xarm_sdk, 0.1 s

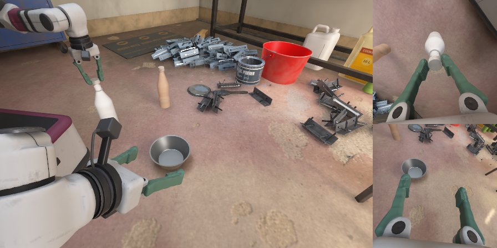R 530 10 288, 29 77 -57, 93 -36 0, 100. L 178 380 264, 0 0 -100, -61 -79 0, 29. Camera 629 -194 586, -12 74 -66, 99 16 0
right.set_servo_cartesian([530.2, 9.8, 287.7, -179.7, -55.4, 68.8])
right.set_gripper_position(850)
left.set_servo_cartesian([178.3, 380.3, 264.1, 180.0, -0.1, -37.4])
left.set_gripper_position(243)

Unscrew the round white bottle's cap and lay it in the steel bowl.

right.set_servo_cartesian([530.4, 9.5, 287.1, -179.7, -55.4, 68.7])
left.set_servo_cartesian([178.2, 380.3, 272.0, 180.0, -0.1, -37.4])
left.set_gripper_position(4)
